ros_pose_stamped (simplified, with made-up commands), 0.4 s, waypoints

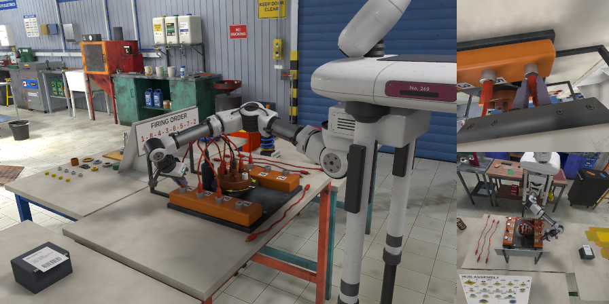R 802 176 111, 18 -60 -78, 96 28 0, 16. Base. Camera -256 992 662, 67 -68 -31, -72 -69 -4
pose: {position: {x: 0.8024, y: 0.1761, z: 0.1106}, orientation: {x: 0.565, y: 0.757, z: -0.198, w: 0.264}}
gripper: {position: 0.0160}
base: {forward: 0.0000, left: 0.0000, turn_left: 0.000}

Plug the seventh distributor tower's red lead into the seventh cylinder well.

pose: {position: {x: 0.8025, y: 0.1759, z: 0.0996}, orientation: {x: 0.565, y: 0.757, z: -0.195, w: 0.263}}
gripper: {position: 0.0000}
base: {forward: 0.0001, left: -0.0001, turn_left: 0.000}
